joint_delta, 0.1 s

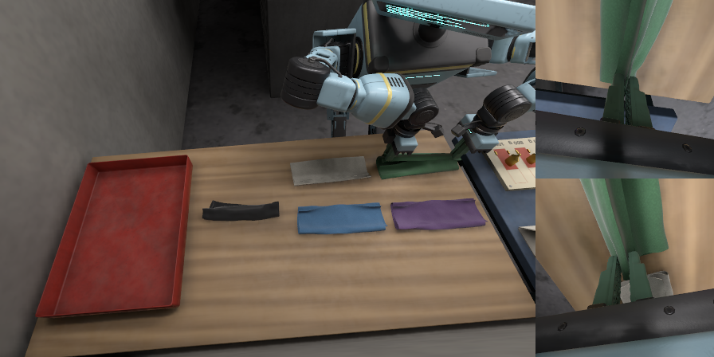R joints 152 31 -109 128 -72 73 5, 374 -101 908, 0 0 -100, 100 -8 0, 11. L joints 153 32 -111 125 -72 73 -9, 394 113 908, 1 -1 -100, -100 8 -1, 4. Torso joints 326. Base. Camera 826 -511 1597, -51 1 -86, 9 100 -4

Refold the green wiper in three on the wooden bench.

R498500499500497499501497 L499499499501499499502501 B500500500
